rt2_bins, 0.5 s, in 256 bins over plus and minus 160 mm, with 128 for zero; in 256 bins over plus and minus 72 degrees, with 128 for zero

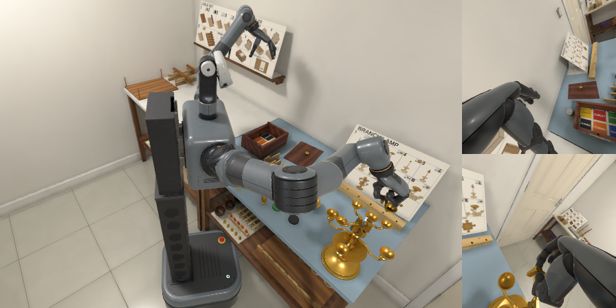R 602 -345 320, 2 0 -100, 82 -57 2, 0, tips 17 35 107, 25 55 110, 6 45 64, -14 43 56. L 402 547 496, 0 0 -100, -98 20 0, 96, tips 17 13 122, 29 -106 123, 6 -107 125, -18 -107 121. Base. Camera -38 -809 966, 17 75 -63, 98 -18 5

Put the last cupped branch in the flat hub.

0 129 129 128 128 128 128 254 128 128 128 128 128 128 128 128 128 128 128 128 127 129 128 128 128 128 0 128 128 128 128 128 128 128 128 128 128 128 128 128 128 118
